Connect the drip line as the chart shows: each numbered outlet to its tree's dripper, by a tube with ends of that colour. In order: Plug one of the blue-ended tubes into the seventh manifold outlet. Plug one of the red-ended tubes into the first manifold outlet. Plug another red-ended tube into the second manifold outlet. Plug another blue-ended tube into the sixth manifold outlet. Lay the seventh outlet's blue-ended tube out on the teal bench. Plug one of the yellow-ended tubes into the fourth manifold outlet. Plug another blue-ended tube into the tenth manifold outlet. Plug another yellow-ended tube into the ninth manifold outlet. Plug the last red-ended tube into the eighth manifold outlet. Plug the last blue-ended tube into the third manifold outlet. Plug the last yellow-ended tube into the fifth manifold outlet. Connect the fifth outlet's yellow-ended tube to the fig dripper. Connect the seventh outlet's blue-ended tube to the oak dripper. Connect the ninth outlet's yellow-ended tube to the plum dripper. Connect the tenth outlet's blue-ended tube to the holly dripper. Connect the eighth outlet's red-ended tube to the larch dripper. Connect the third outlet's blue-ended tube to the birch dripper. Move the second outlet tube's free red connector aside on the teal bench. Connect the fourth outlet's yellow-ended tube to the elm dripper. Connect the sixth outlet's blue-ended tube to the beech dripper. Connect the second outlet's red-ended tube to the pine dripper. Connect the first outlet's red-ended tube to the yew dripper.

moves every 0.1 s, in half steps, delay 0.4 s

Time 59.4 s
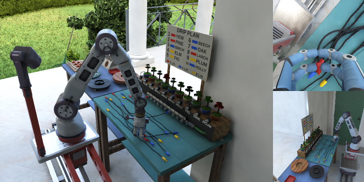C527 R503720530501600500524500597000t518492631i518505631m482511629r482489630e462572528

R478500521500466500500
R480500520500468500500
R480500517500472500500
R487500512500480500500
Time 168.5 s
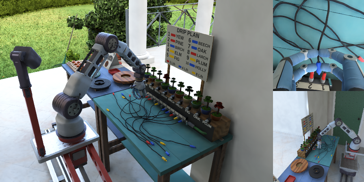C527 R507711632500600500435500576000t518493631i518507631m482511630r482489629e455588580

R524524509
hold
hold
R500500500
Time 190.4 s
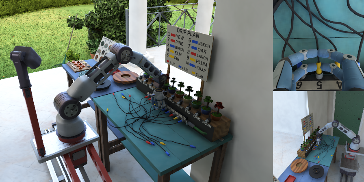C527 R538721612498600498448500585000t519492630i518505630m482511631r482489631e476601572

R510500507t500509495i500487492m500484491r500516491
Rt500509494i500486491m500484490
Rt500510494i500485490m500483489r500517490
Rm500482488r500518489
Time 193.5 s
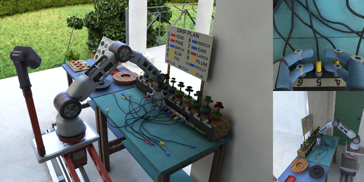C527 R537719612500600500448500585021t519482631i518519631m482522631r482479631e474598571

R390508496505462506500
R390508496505462506500
R388510496503462508500
R388510496503462508500
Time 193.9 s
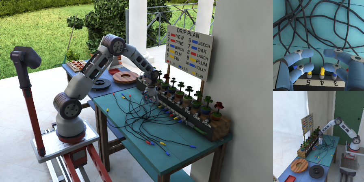C527 R522712610498600503435497576021t519482631i518519631m482519631r482481631e465587568

R389510497503462508500
R390508496503462508500
R390510496502462509500
R390508496502462509500
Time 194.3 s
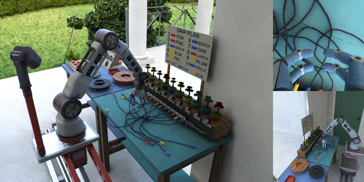C527 R498714610493600505417492555021t519482631i518519631m482519631r482481631e455580568

R392510498502464509500
R396508497502466509500
R406508497500468507500
R432506498499476506500
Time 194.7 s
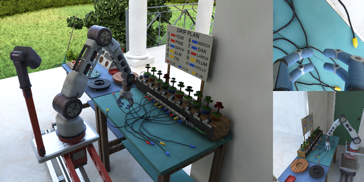C527 R475716609487599504405486529021t519482631i518519631m482519631r482481631e446575569

R457504499501486504500
R480502500
hold
hold
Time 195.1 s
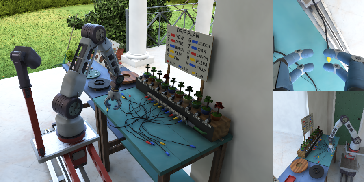C527 R453718609481598501402481504021t519482631i518519631m482519631r482481631e438573572

hold
R498510501
R497522502
R494534502
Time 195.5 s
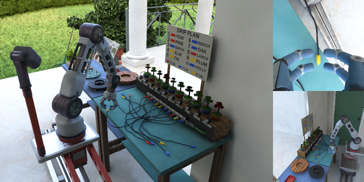C527 R447718609479598500402479498021t519482631i518519631m482519631r482481631e435573573

R494540502
R492536503
R494528502500502500500
R497514500
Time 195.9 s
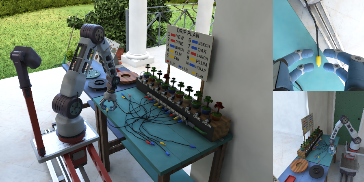C527 R446721609479598500402479498021t519482631i518519631m482519631r482481631e436574575

hold
Rt500498501
Rt499498501
Rt499499501i500498500m500498500r500501501
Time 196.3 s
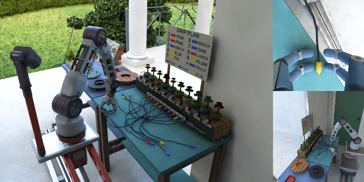C527 R445728609479598500402479499020t519483630i518519631m482519631r482482630e439578580

Rt500503501i500495500m500495500r500504501
Rt500504501
Ri500495500m500495500r500504501
Rt500503501i500495500m500495500r500504501
Rt500503501i500495500m500495500r500505501
Ri500495500m500500499r500499500
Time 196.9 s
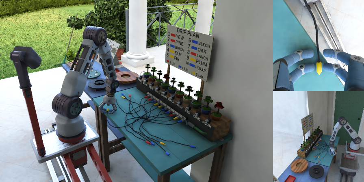C527 R445728609480598500402480499018t518483630i518517631m482517631r482484630e439578580

Rt500503500i500495500m500500499r500499500
Rt500504500i500495500
Ri500495500
Rt500504501i500495500
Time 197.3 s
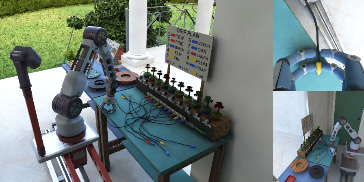C527 R445728609480598500402480499007t518488630i518511631m482513631r482488631e439578580

Rt500504500i500494499
Rt500502498i500494496m500495498r500504498
Rt500509493i500485489m500486492r500514492
Rt500514489i500477482m500478486r500522486
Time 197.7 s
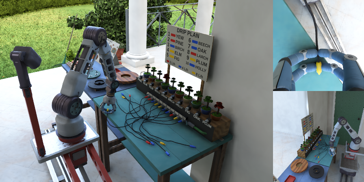C527 R445728609480598500402480499000t518491631i518507631m482513631r482488630e439579580

Rt500516488i500476480m500478484r500523484
R500502500i500476481m500478485r500522485
R500492500
R504476499
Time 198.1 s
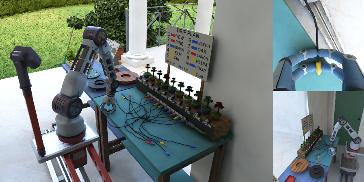C527 R445728609479598500402479499000t518491631i518506631m482511630r482488630e439579581

R514452499
R526436495500502500500
R547436486499508498500
R568448475499516498500
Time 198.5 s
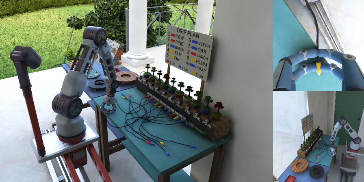C527 R445727609479598500402479499000t518492631i518505631m482511629r482489629e439578580

R584466466499520496500
R593478461499524496500
R596484459499524496500
R598484458498524494500
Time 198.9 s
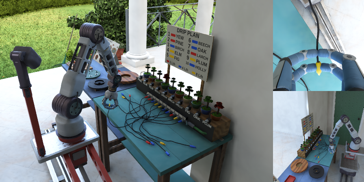C527 R451716608480598501402480502000t518492631i518505631m482511629r482489629e436572571

R596484459498524494500
R598484460498526494500
R596484459498526494500
R596484459496524495500
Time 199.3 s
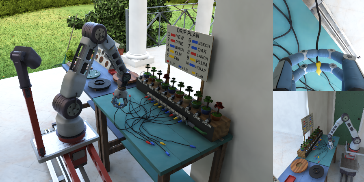C527 R470710600482598504403482518000t518492631i518505631m482511629r482489629e442570562

R596484459496524495500
R596484459497524492500
R596484459498526494500
R596484459496526495500
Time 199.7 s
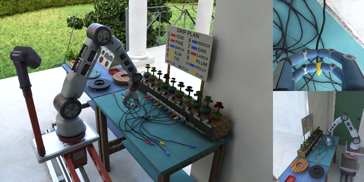C527 R491706591487599505408486536000t518492631i518505631m482511629r482489629e449571555

R596482459496524495500
R595482460496524495500
R598484460496526495500
R598486460496526495500
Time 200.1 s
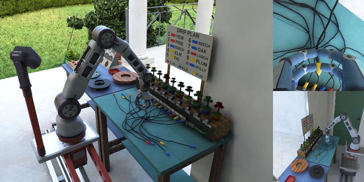C527 R511703582491599506415490552000t518492631i518505631m482511629r482489629e457573550

R596484459496524495500
R596482459495524496500
R596484459495524496500
R594486463496524495500
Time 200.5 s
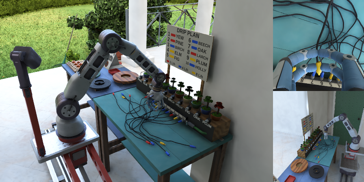C527 R532699573495600504426493567000t518492631i518505631m482511629r482489629e465578546

R584496476496520495500
R571506492496514498500
R551512505
R532514509
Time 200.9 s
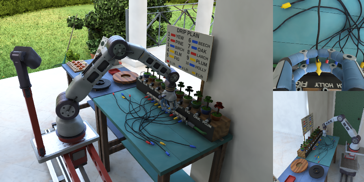C527 R553696564498600502439497579000t518492631i518505631m482511629r482489629e475585543

R513510508500500497500
hold
hold
hold
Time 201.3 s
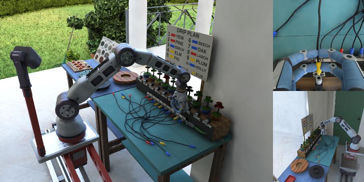C527 R568696561499600500448500586000t518492631i518505631m482511629r482489629e484595543

hold
R506502505500502500500
R510504510500504500500
R513506511500504500500
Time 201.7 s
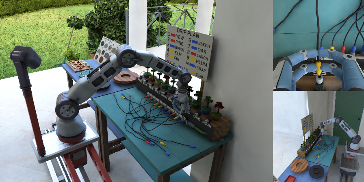C527 R570697562500600500448500586000t518492631i518505631m482511629r482489629e485596543

R512502509
R512500509
R513496508
R514496509
